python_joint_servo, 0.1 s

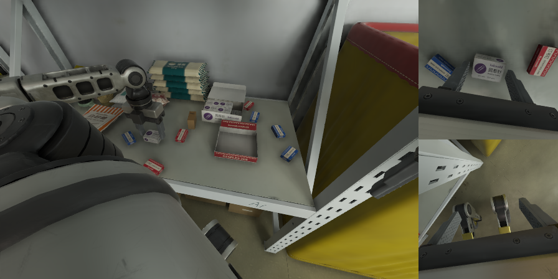R joints 109 33 -83 117 -67 98 -94, 330 -87 728, 0 0 -100, 0 -100 0, 110. L joints 101 117 -108 121 82 -86 37, 225 488 542, 0 0 -100, 53 -85 0, 69. Torso joints 48. Base. Head 47 46. Camera 95 59 923, 48 51 -72, 73 -69 0
right.servo_j([1.910, 0.584, -1.451, 2.047, -1.176, 1.706, -1.634])
right.gripper.move(0.110)
left.servo_j([1.769, 2.034, -1.882, 2.114, 1.427, -1.505, 0.653])
left.gripper.move(0.069)
torso.move(0.048)
base.move(0.000, 0.000, 0.000)
head.move(0.814, 0.799)

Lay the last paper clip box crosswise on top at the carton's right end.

left.servo_j([1.763, 2.032, -1.894, 2.111, 1.420, -1.487, 0.657])
